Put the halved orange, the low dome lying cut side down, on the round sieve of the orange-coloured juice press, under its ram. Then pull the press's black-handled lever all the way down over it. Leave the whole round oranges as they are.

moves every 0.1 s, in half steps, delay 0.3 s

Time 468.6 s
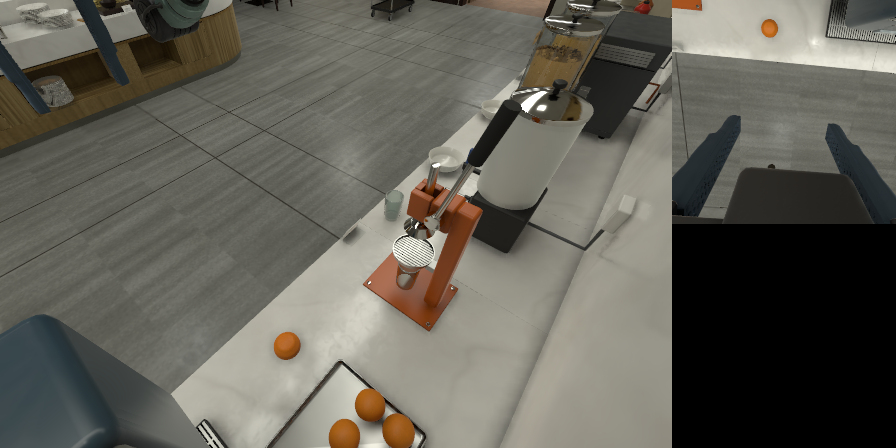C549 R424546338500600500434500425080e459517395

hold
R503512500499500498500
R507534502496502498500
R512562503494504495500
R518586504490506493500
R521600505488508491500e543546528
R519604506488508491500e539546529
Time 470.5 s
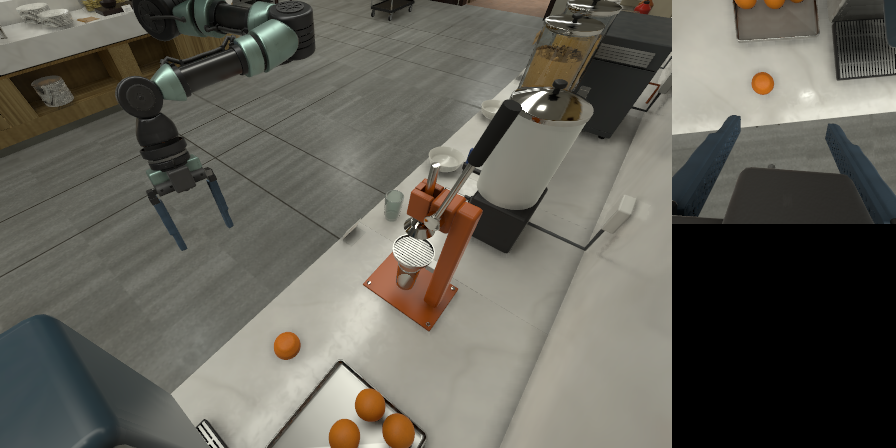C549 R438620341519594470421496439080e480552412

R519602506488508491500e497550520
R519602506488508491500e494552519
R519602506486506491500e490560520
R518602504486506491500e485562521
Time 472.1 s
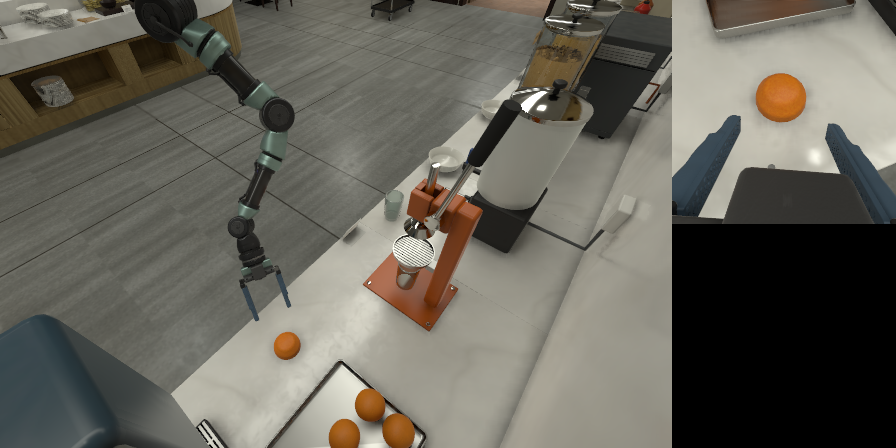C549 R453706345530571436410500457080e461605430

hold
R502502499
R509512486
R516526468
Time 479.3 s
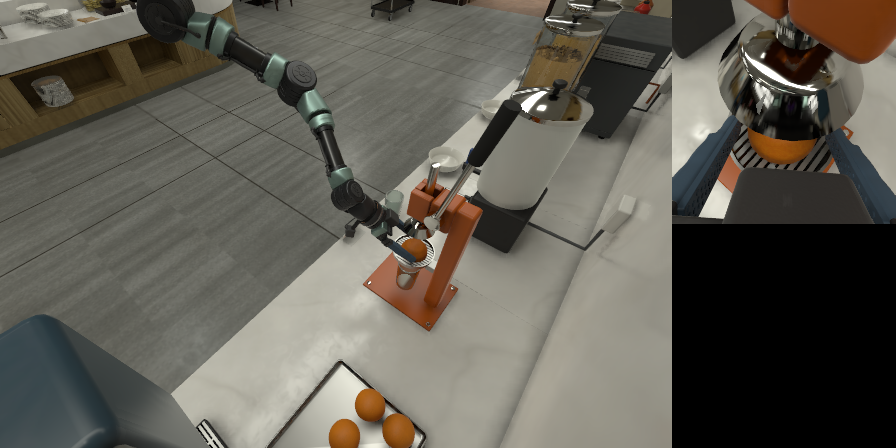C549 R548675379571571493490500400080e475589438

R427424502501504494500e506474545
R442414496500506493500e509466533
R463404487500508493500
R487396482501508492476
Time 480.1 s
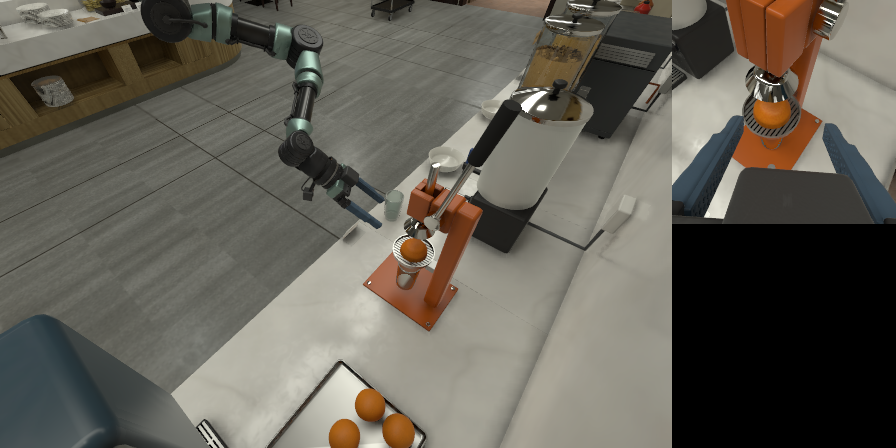C549 R525639377575564487482501402067e480576457

R540402470500510490500e511448494
R540402470500510490500e508450491
R540400470498510491500e506450491
R540402470498508491500e506446491
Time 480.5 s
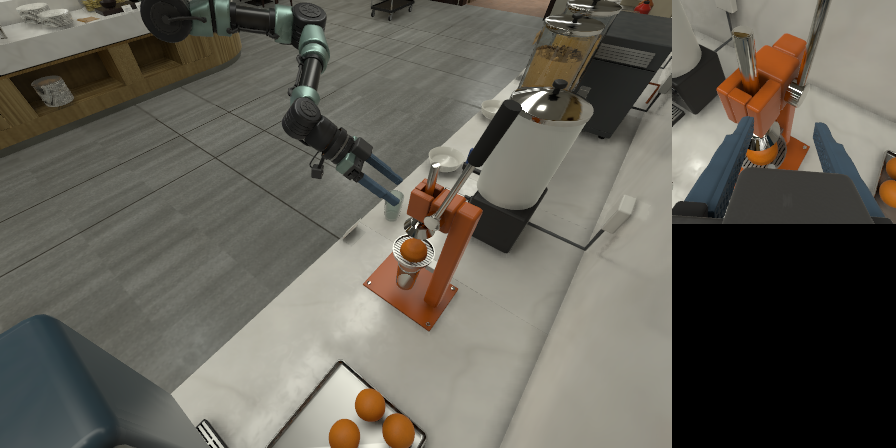C549 R533617371579559482476503403056e483564456

R543406471501508492500
R547408470501510492500
R558422467500508493500
R569442466500506493500e504476465
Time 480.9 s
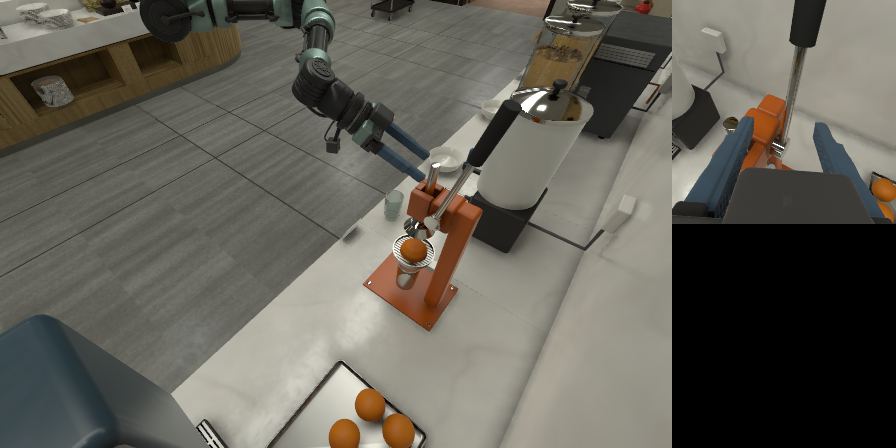C549 R542595364581554476469504405056e485552454

R577464466e504484458
R576480469499504496500e504496452
R561492475e501504464
R543498484
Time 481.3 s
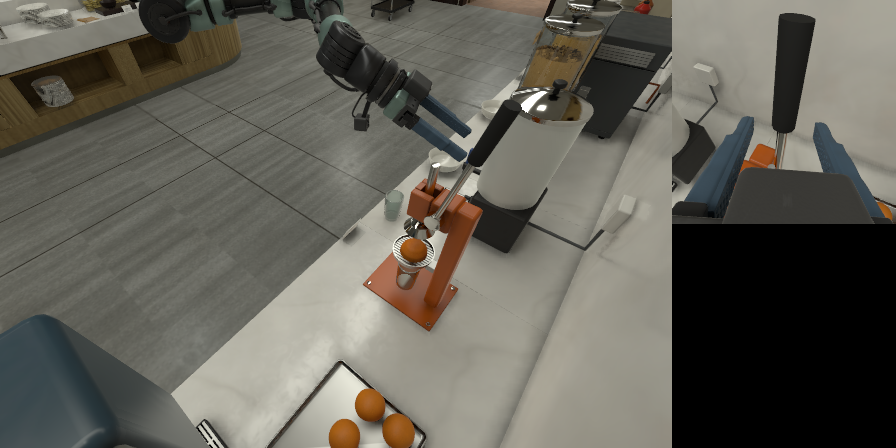C549 R556579357582550472464507407056e485545449

R520502493
hold
R500500500
R501500502500500500460
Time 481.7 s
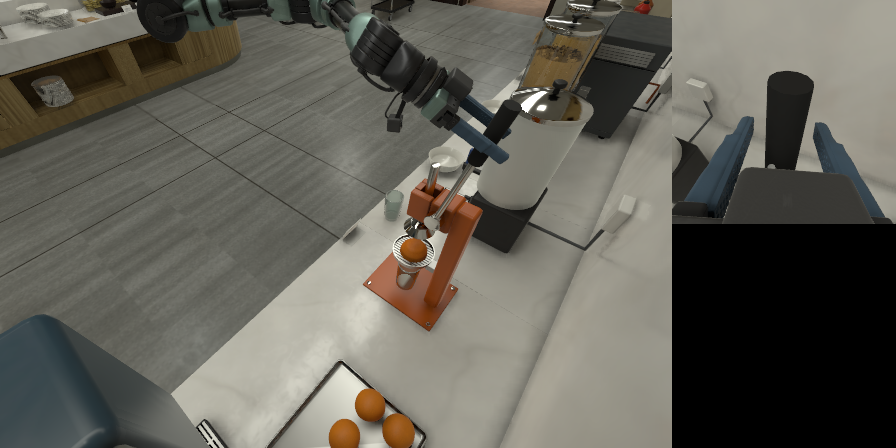C549 R568577352582549471463507407056e485545440

R500500500500500500460
R500500500500500500460
R500500500500500500465
hold
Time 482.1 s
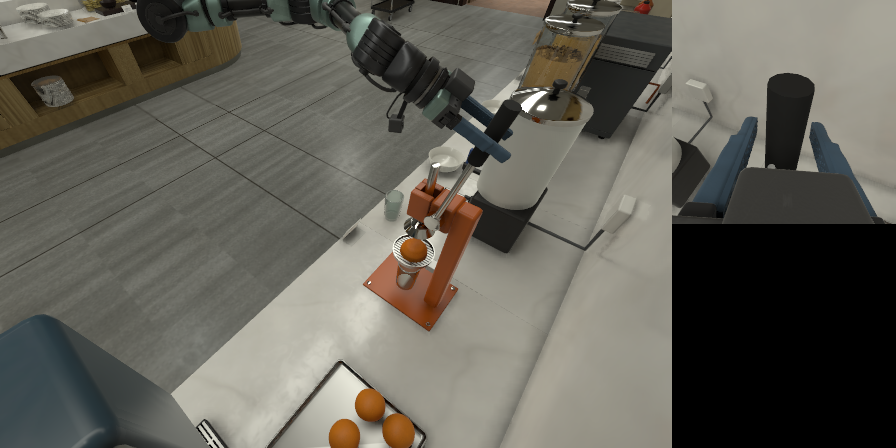C549 R568577352582549471463507407042e485545439

hold
hold
hold
R490496507496500495500
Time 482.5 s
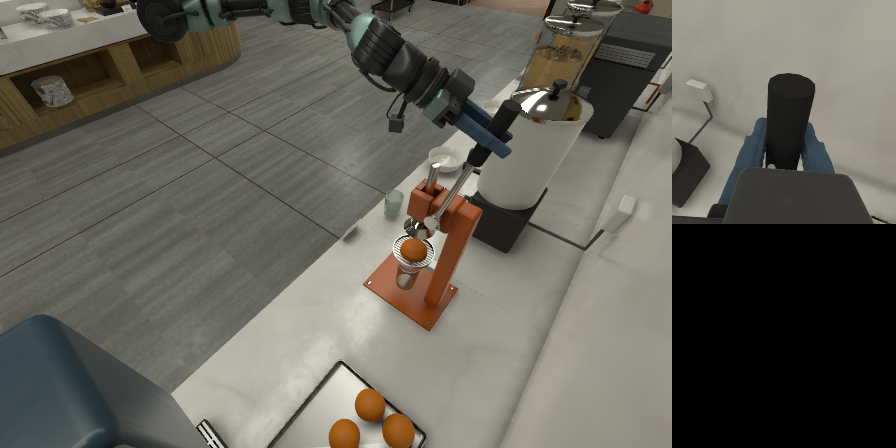C549 R568577352582549471463507407028e485545439

R479494518490500490500
R462490533483500480500
R449490545479500475500e492530583
R442494550478500474500
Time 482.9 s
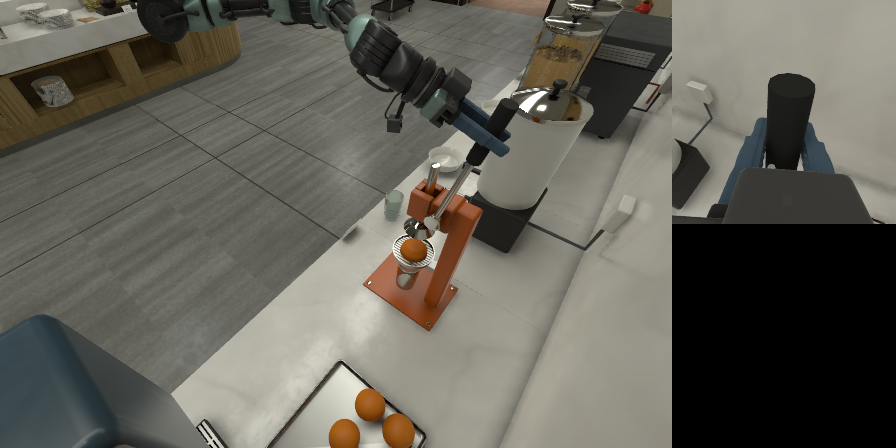C549 R566577353583546470463506407028e485545441

R442498550478500474500
R442504550478500474500e475562571
R444510549478500474500e471564561
R445516550478500474500e464570556
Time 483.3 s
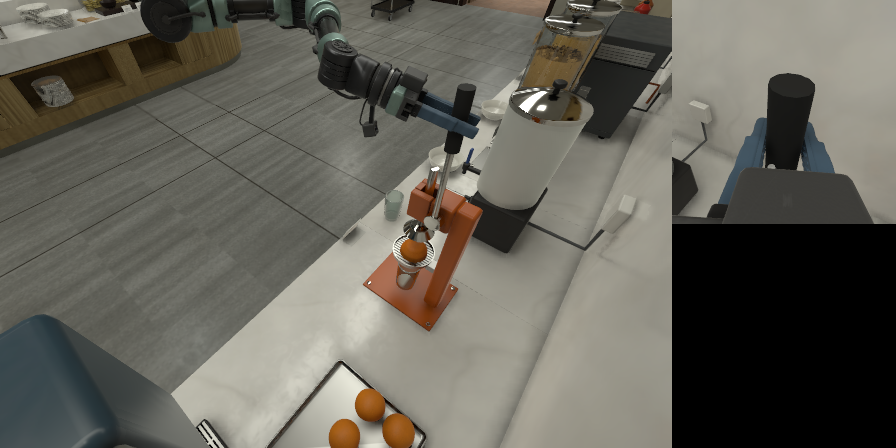C549 R556574362590524464464497407028e484552457

R445520550477500475500e458574551
R447526549477500475500e453574544
R448530548477500475500e452570536
R450534547477500475500e453564527
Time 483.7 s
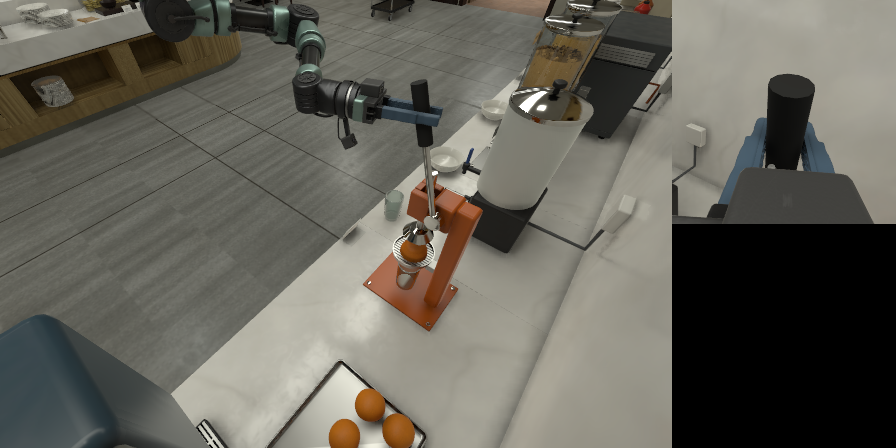C549 R543576373593497462462488408028e478567470

R452540546475498473500e456558518
R453544544475498473500
R456548542477498475500
R460552540477498475500
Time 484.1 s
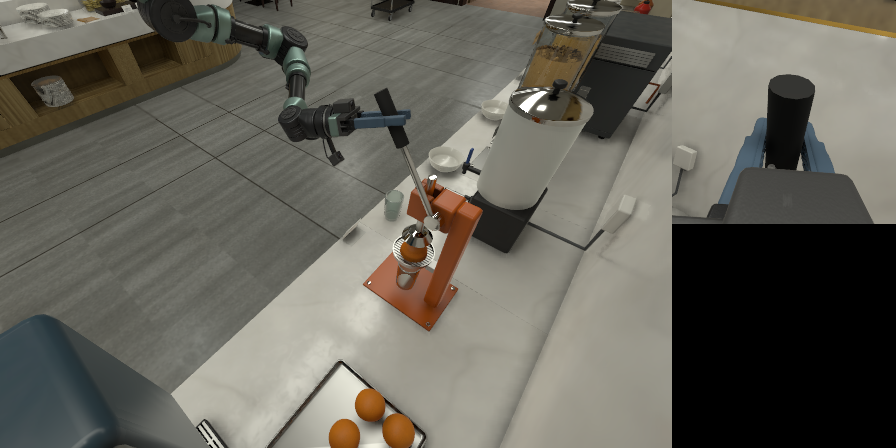C549 R532582383589471464458480412028e468583479

R461556538477498475500
R466558535477498475500
R469558533478498477500
R476552525480498480500
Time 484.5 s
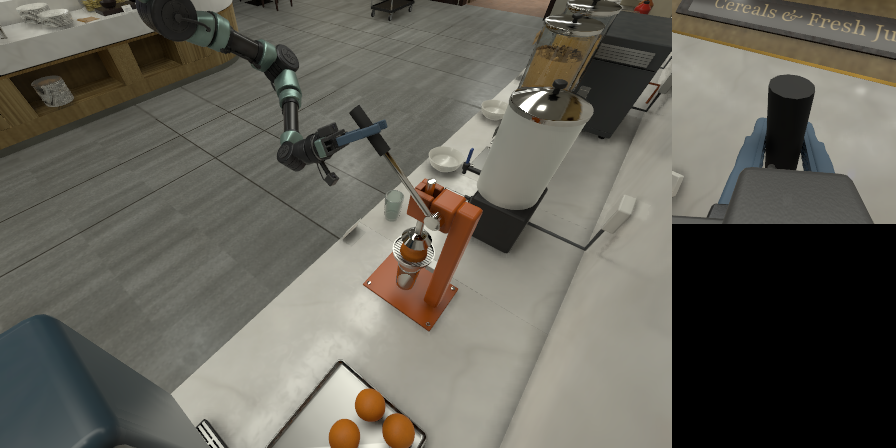C549 R522592392580447472453473416028e460593478

R483544520484500485500e477540462
R486536515487500489500e470538470
R489530513490500493500e475530473
R493524510491500494500e482522476
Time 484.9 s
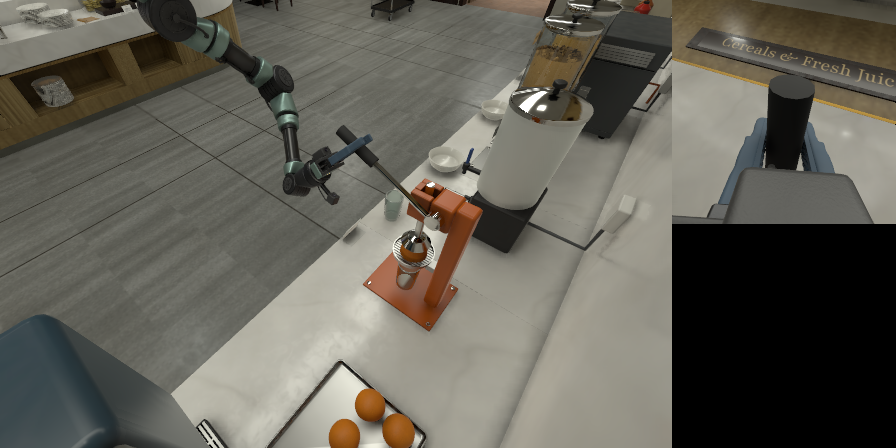C549 R515603397569430481447469421028e456603470

R494520509494500495500e486520481
R496518508496500498500
hold
hold
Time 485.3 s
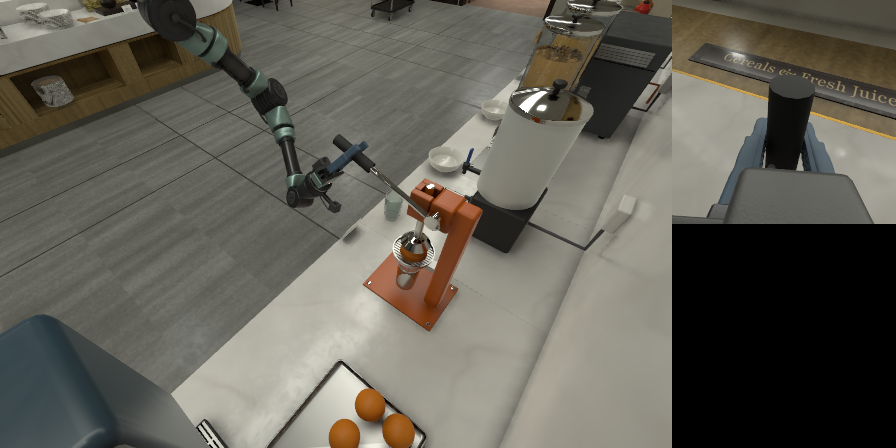C549 R513607399563424487445468423028e451611463

hold
hold
hold
hold
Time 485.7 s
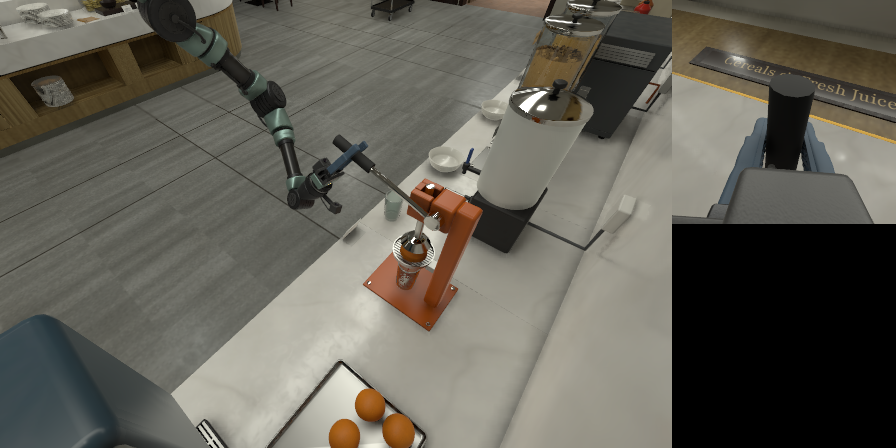C549 R513607399563423488445467423028e450611463

hold
hold
hold
hold
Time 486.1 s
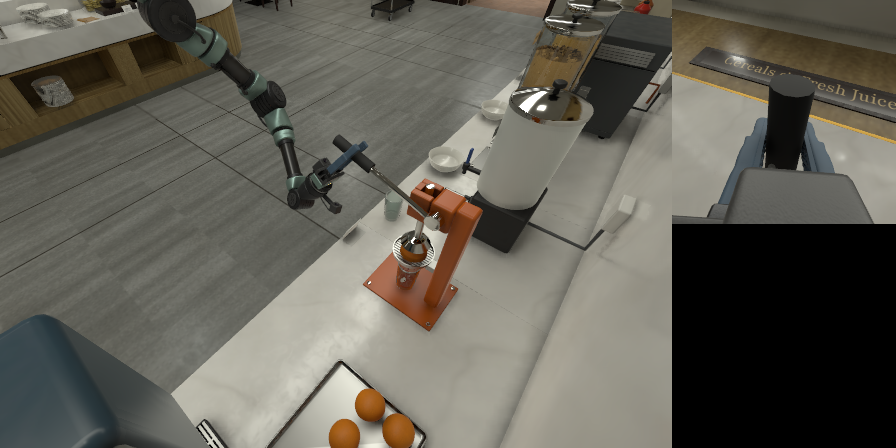C549 R513607399563423488445467423028e450611463

R502506503504502505500
R506492498508502511500
R517472490514500519500
R527450483519500526500
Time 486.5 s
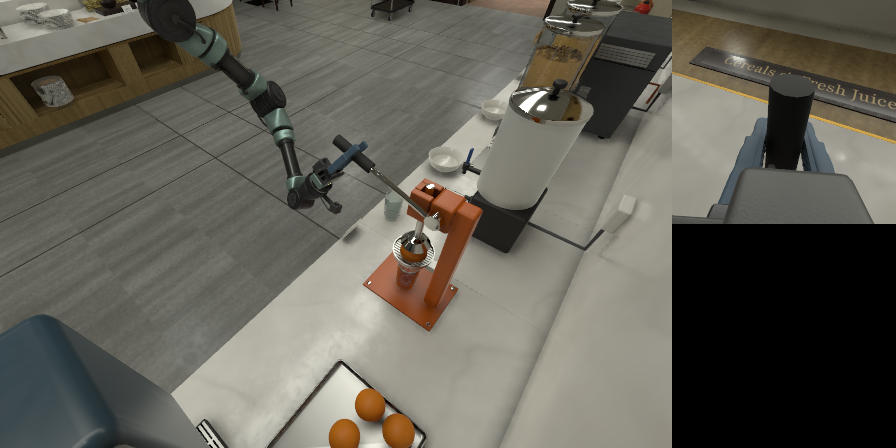C549 R513607399563424487446467423028e450611463

R535444477523500528500
R538444474523500528500
R540448470523500528500
R543452468525502527500
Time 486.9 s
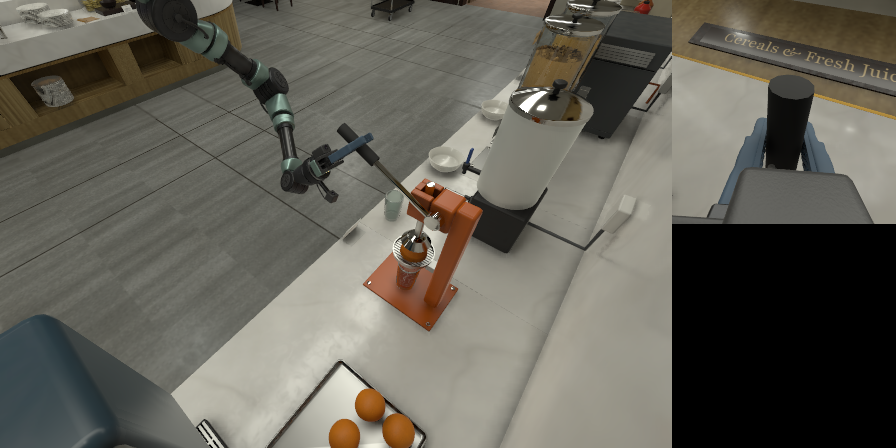C549 R517599396574436479450469419028e452606472

R547456466523502525500
R550460463523502525500
R553464461525502527500
R555468460525502527500
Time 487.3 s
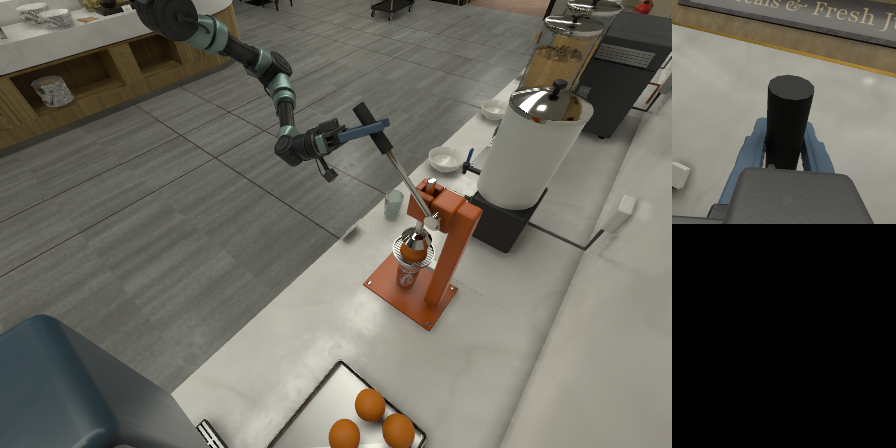C549 R525587389586458469457475414028e455598480

R556474458523502525500e557444476
R555480457523502525500e562432469
R558484454522502526500e560428463
R560490453522502526500e554428458
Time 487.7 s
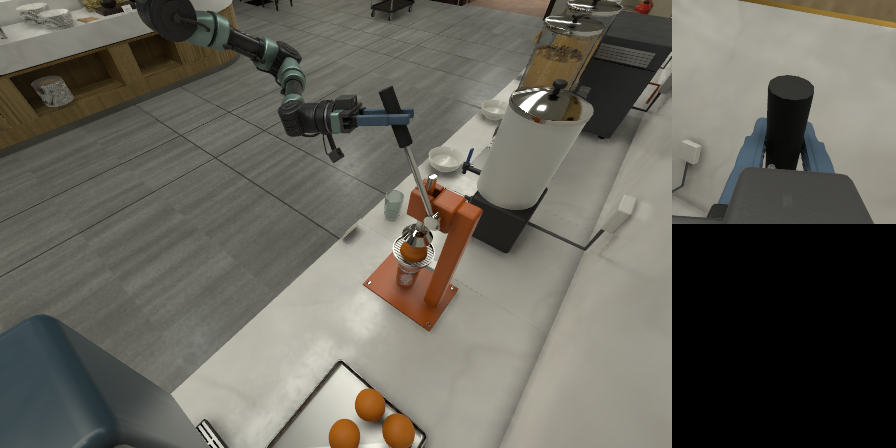C549 R537578378592486464461483409028e466587476

R560496453523502528500e547426453
R560502453523502528500e541426445
R560508453522502526500
R558512454522502526500
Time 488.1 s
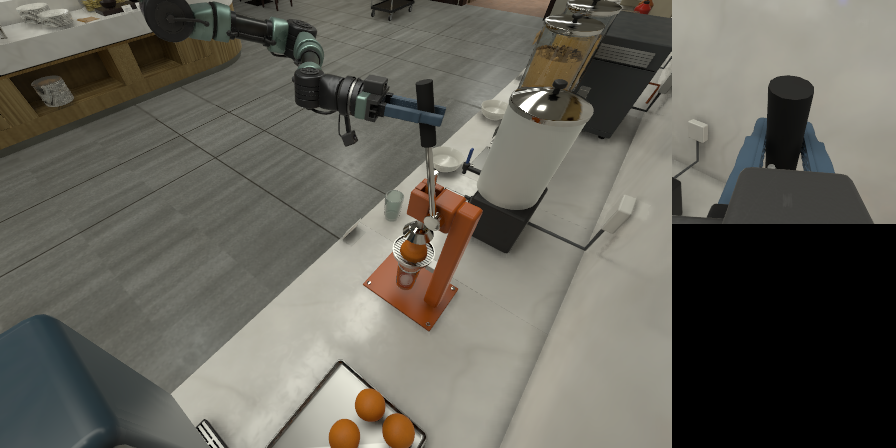C549 R547574369593508463464491407028e476575469

R555516457522502526500
R549518462519500523500
R536518471515500517500
R524516482508500511540e503480463
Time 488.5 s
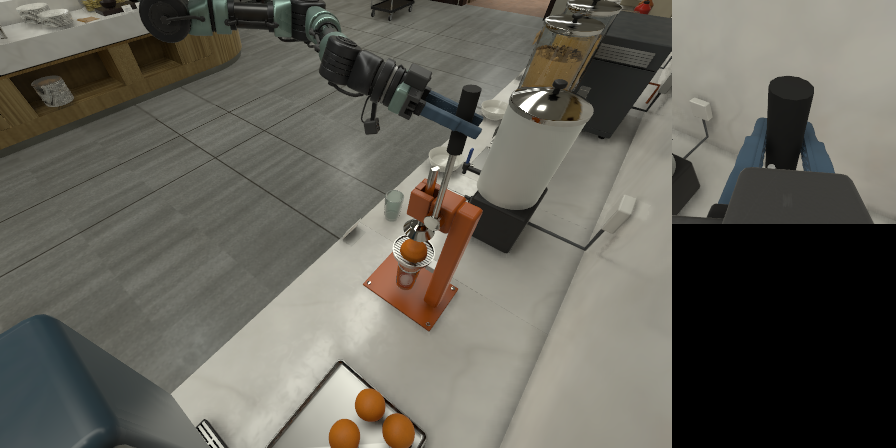C549 R559574359588533466464500407028e484560455

R516512488505500506540
R512502489501502502540
R501500492499502498530
R494500499
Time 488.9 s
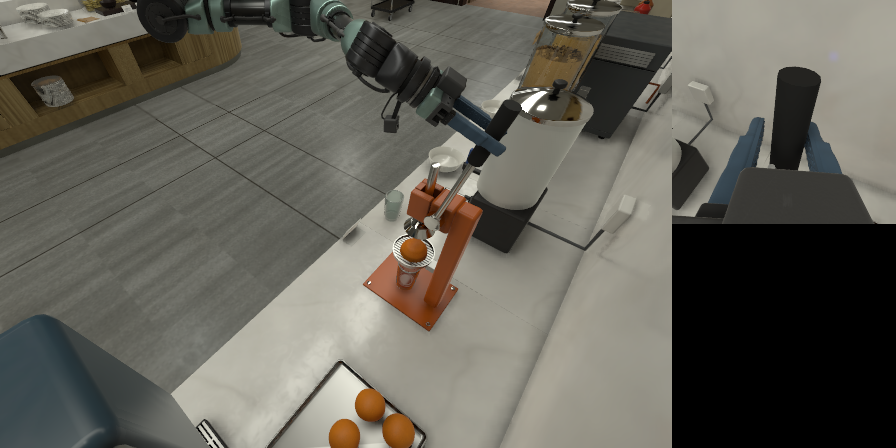C549 R567577353584546471464505407043e486553443

R482498506500500500500
R468496514501500502500
R445496520
R426494527501500502500e497492547
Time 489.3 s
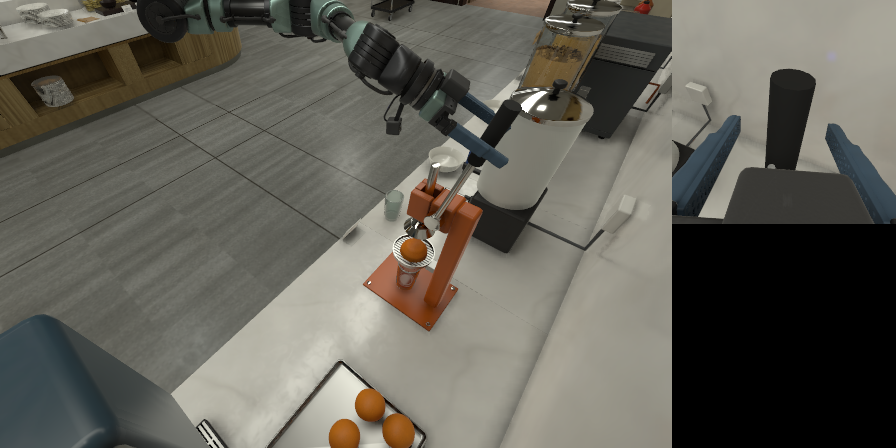C549 R566577352583546470463505407080e486552441

R417492532502500503500
R419494532
R438494523
R459498515501500502500
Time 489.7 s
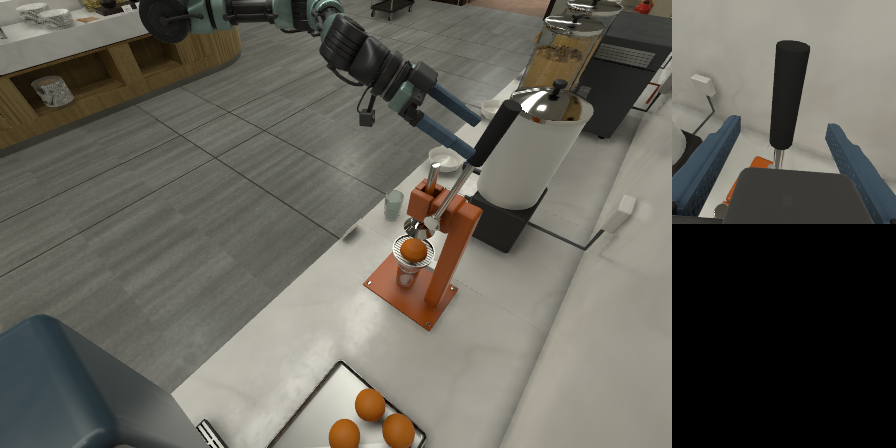C549 R553576357583547470463506407080e485552449

R480500507
hold
hold
hold
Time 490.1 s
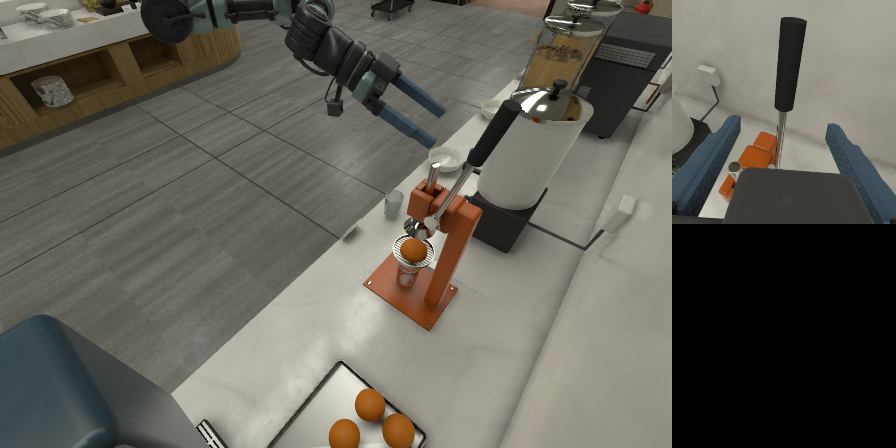C549 R541575362582548470463506407080e484552456

hold
hold
hold
hold
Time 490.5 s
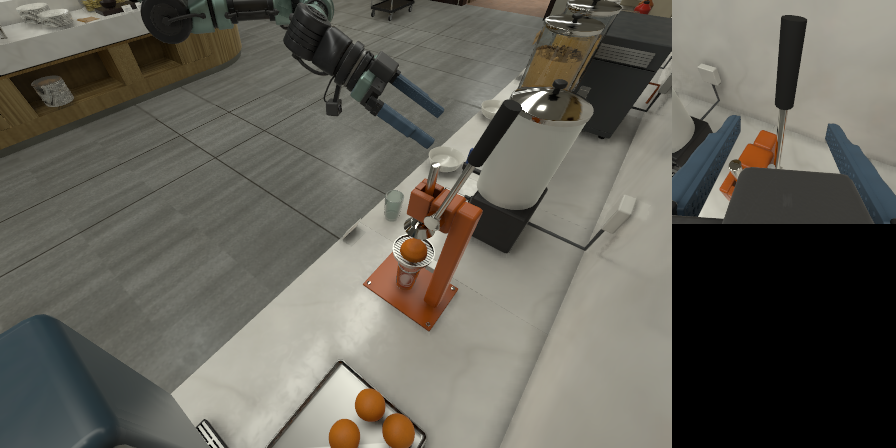C549 R541575362582549471463506407080e484552456

hold
hold
hold
hold
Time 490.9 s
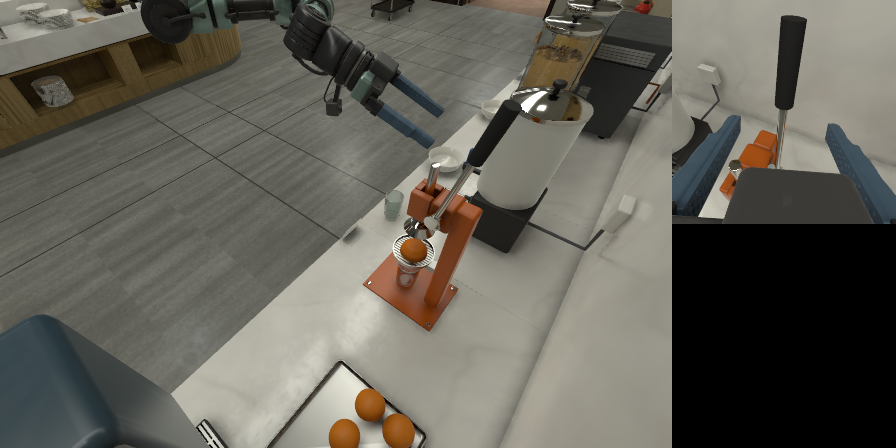C549 R541575362582549471463506407080e484552456

hold
hold
hold
hold
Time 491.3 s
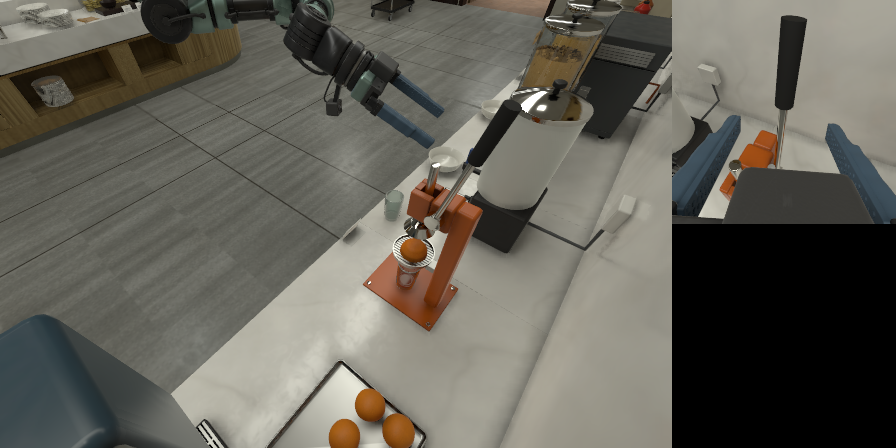C549 R541575362582549471463506407080e484552456

hold
hold
hold
hold
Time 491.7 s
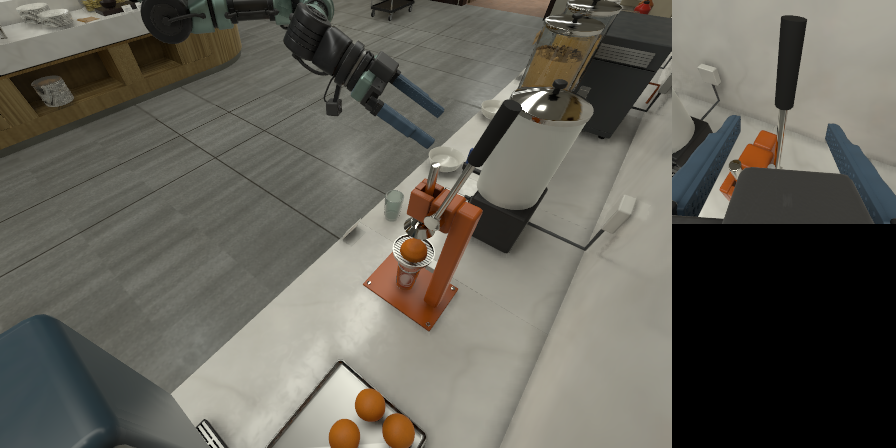C549 R541575362582549471463506407080e484552456

done
